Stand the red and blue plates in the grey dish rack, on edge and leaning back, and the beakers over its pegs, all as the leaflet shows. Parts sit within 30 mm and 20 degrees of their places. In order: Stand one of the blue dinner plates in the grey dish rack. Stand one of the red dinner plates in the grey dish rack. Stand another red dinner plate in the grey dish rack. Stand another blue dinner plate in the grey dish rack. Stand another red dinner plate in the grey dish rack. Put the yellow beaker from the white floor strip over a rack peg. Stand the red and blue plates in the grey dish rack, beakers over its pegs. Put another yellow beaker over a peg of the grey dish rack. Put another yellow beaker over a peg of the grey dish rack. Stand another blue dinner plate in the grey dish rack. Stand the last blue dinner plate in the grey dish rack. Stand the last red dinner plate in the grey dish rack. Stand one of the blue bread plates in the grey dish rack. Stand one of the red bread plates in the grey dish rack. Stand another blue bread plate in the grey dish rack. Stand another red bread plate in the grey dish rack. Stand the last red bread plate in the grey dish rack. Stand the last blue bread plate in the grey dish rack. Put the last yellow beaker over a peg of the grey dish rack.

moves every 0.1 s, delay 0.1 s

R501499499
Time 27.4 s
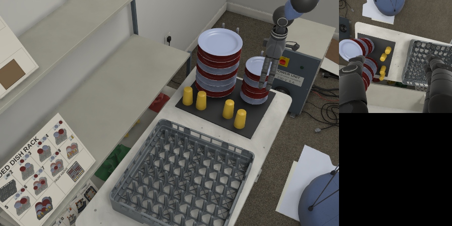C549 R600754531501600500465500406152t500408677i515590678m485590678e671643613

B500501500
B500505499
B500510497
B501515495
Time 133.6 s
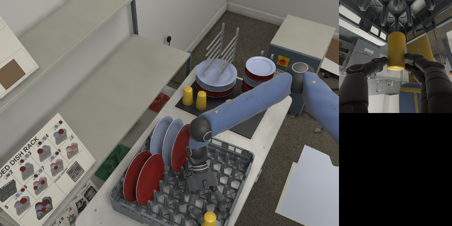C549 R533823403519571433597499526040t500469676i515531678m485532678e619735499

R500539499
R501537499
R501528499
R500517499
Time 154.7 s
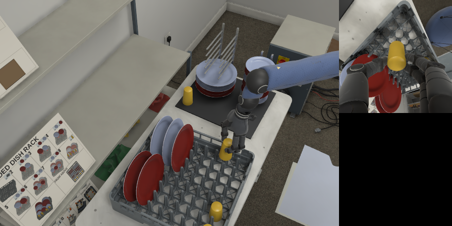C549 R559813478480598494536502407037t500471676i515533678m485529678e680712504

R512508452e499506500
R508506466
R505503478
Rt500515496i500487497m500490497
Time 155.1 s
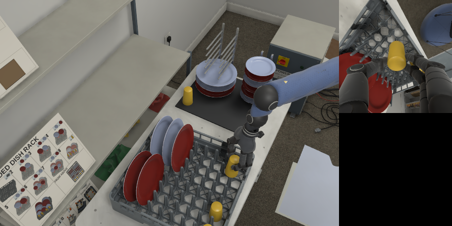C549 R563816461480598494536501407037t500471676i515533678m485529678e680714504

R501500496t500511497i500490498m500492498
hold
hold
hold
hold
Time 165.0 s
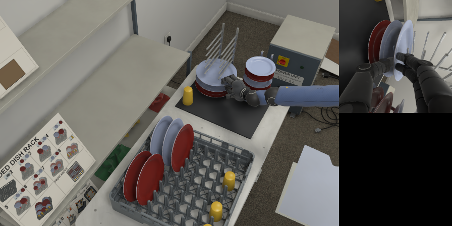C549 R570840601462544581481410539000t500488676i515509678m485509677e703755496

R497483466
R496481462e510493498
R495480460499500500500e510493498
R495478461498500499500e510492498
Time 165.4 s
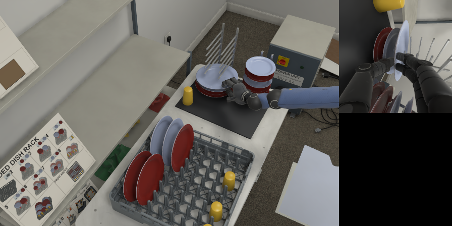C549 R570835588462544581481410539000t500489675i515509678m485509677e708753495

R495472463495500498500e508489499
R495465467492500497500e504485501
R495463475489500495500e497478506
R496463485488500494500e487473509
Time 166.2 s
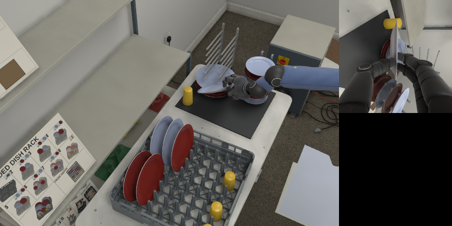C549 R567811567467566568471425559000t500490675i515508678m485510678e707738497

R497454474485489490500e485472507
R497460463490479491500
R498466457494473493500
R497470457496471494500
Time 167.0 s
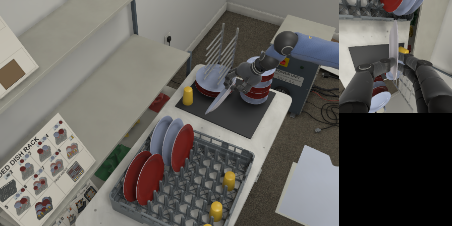C549 R565784538457586529424449541000t500490674i515509679m485510678e707725498

R490488453500469496500
R489490452501469496500
R487494452501469495500e487490504
R486496453502469495500e485486505
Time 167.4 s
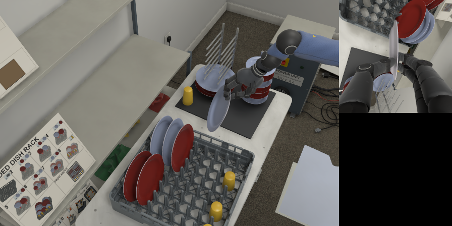C549 R561780519454588510412453503000t500490674i515509679m485510678e706722498

R485497454502469496500e483485505
R485499455502469496500e480481505
R485501455503469496500e475482505
R485501455503469497500e473480504
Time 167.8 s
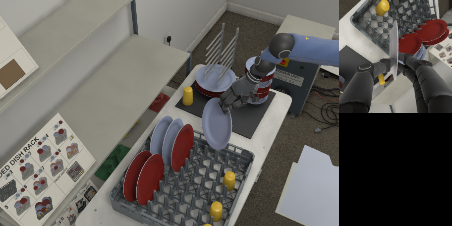C549 R556780500459591494416460463000t500490674i515509679m485510678e698715500

R485502456503469497500m500479489e470479504
R484502457504469497500e467481505
R483503458504470497500e462476503
R481503459504470497500e458476502
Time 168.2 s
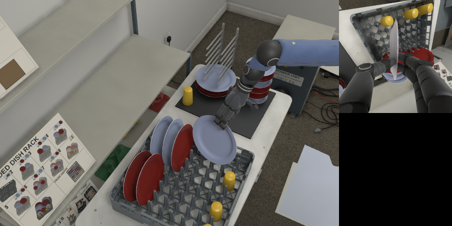C549 R550782482468593483439466428000t500490674i515509679m485510678e685706502

R479502461504470497500e453480501
R477503463504470498500e450476498
R474502465504469498500e448470495
R471500467505469499500e445474493
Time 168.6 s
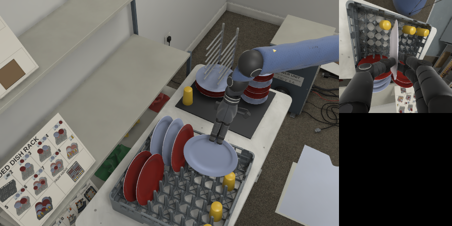C549 R542784466481596478475473407000t500490675i515509679m485510678e666695502

R468501470505470499500e442483492
R465501473505471500500t500519491i500477488e442486490
R462500477505471500500e441486487
R460499479504470501500e440486483
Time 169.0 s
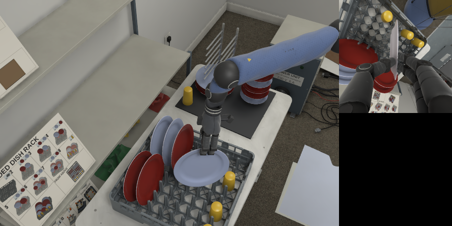C549 R529785453492597478517480404000t500490675i515509679m485510678e641686498

R456498481504470501500e441482479
R453498485505470502500e441470470
R450497488505470503500e441470466
R448496492505470503500e444479466
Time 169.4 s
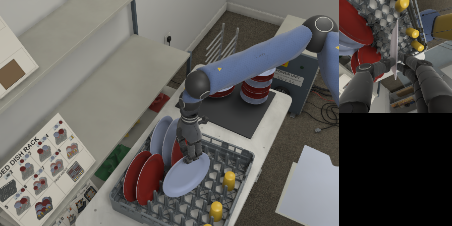C549 R511786446500598482557485419000t500490675i515509679m485510678e615676488

R449496496504472503500e449488469
R453496500503476503500e455492471
R463496501503482503500
R476497500502488503500
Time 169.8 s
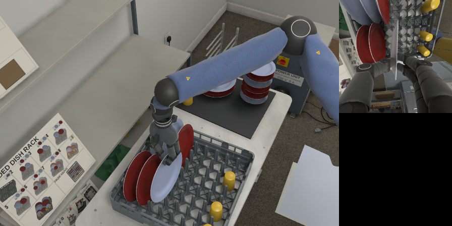C549 R490785445503599487585491448000t500490675i515508679m485510678e593669474

R489497500501494502500
hold
R500498499501500501500m500478489
hold
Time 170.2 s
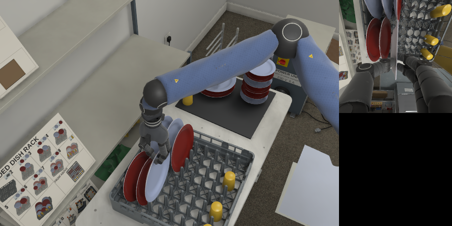C549 R483785445502599489591493458000t500490675i515508679m485510678e587667470

R499498498
hold
hold
R500507498500502499500
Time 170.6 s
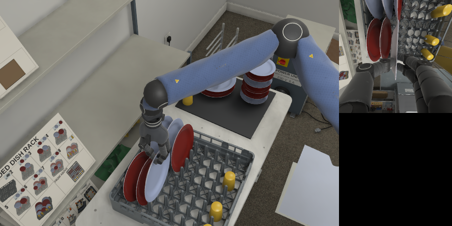C549 R483785445502599490591494458000t500490675i515508679m485509678e587667470

R501516498499504497500
R501529498
R501536498
R502539497500501500500
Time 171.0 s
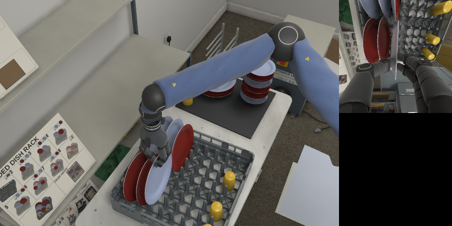C549 R483791445504599489589491455000t500490675i515508679m485509678e585672471

R503537497e493524505
R503528497
R501518498
R500507498
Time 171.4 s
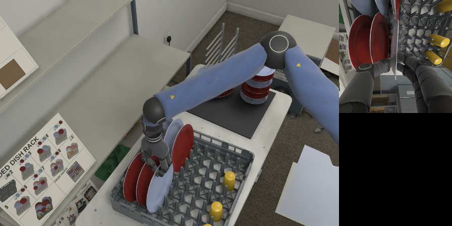C549 R484807445504599488588491454000t500489675i515508679m485509678e582681473

hold
hold
hold
R501499498t500510496i500488494m500489494
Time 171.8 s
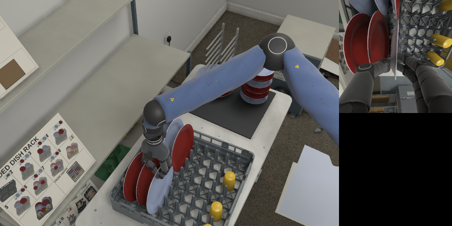C549 R484810444504599488588491454000t500489675i515508679m485509678e582683474

Rt500500499i500499500m500499500
R502497498t500499500i500501500m500501500
R502494498t500498500i500503500m500502500
R501486499t500497500i500504500m500503500
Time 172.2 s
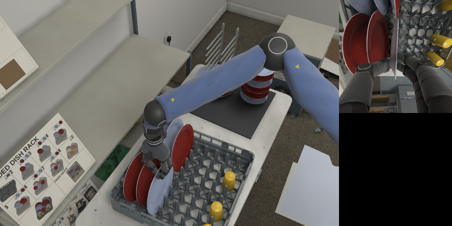C549 R485810444504599488588491454001t500487675i515510679m485511678e583683474

R501477500500501499500t500492500i500511499m500508500
R504472503498509498500t500485501i500515499m500514500
R508473506496518497500t500488501
R511482510495524495500t500494501
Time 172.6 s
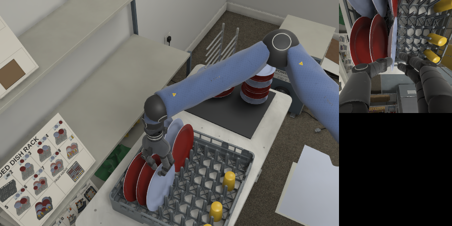C549 R485802445504599487586490450018t500479676i515520678m485519678e585679474

R512491510494526494500
R513498512494527495500e517516517
R515500514493527496500
R521503521493527497500t500499500
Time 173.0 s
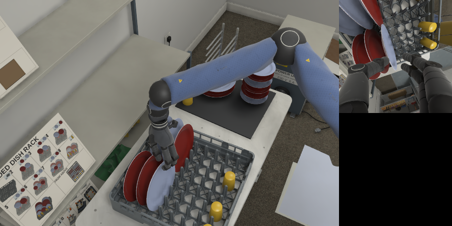C549 R490797450505597478561480424031t500473677i515527678m485526678e593683481

R525506527492527498500
R528509533492527499500
R529511537492527501500
R531513540492528502500e564533527
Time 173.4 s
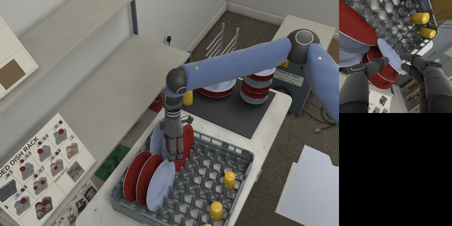C549 R500799461497594467526469409032t500472677i515527678m485526678e611693493

R533514541492527502500e567532523
R533514543492527503500e569533519
R534516543492527504500
R534516545492527504500
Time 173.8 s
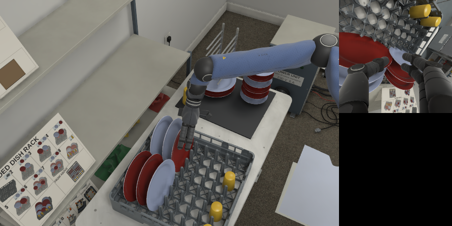C549 R513806479480590461491459409032t500472677i515527678m485526678e639706502

R535516545492527505500
R535516546493528505500e569532501
R535517546493528505500e565528497
R534517546493527506500e562528494
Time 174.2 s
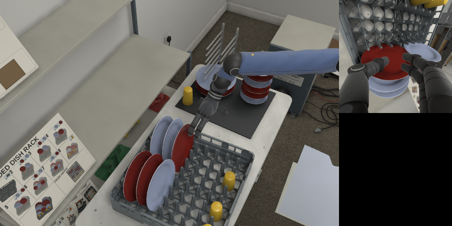C549 R527813499459584463460448425032t500472677i515527678m485526678e668720505

R534518546494527506500e559528490
R534517546495527507500e556527489
R532515546495528507500e551522487
R532517545496528507500e549521484
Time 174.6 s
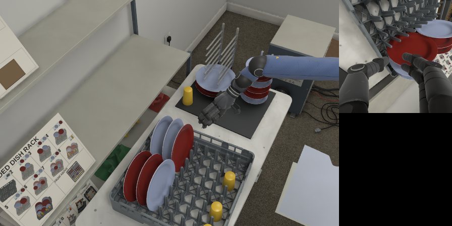C549 R540820519441577475439438451032t500472677i515527678m485526678e693730502

R530516544497528508500e543519485
R529516544498528508500e538518485
R527516544498528508500e532516486
R526515543499528509500e527516487
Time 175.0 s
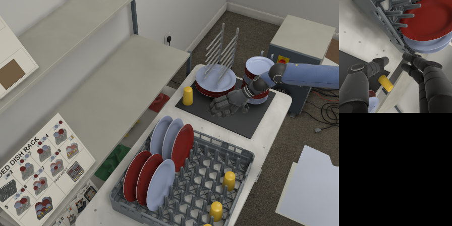C549 R553828539428570497432429481032t500472677i515527678m485526678e711737496

R524515543500528509500e521515489
R523514542501528508500
R521514541501528508500
R519514540502528509500
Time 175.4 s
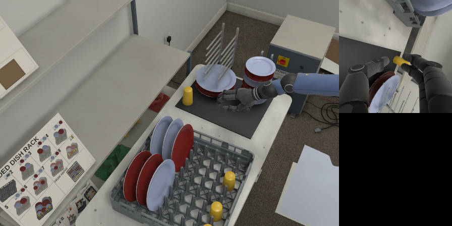C549 R563834559426562525438422510032t500472677i515527678m485526678e720743491

R518513539503529509500
R517513538503529508500e491519501
R515512537504528507500e484519504
R512511534504526507500e481519505
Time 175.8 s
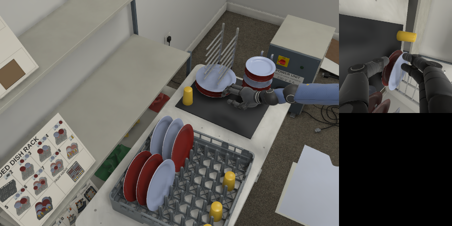C549 R572840577435553554456415530032t500472677i515527678m485526678e721749490

R509510529504522506500
R506507522503517504500
R503504514503512503500
hold
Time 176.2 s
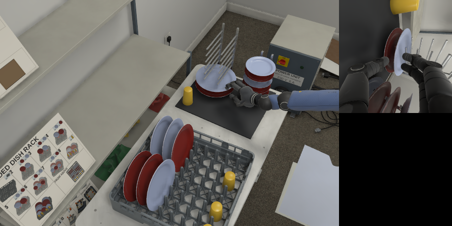C549 R577845592451546574474411538032t500472677i515527678m485526678e715755491

R498499500501502500500
hold
hold
hold
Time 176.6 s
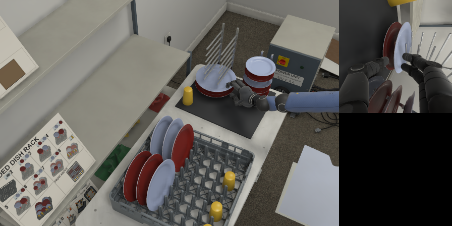C549 R578846593455544577478410538032t500472677i515527678m485526678e713757492

hold
hold
R499498498
hold
R499498499
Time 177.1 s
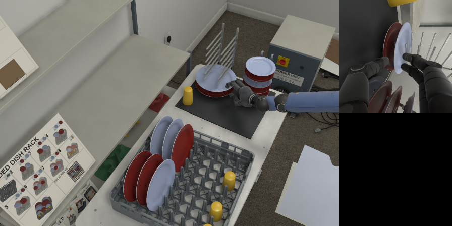C549 R577846593455544577477410538032t500472677i515527678m485526678e713757492

hold
hold
R498500503t500506500i500495500m500495500
R495502507
R493505511t500505500i500495500m500495500
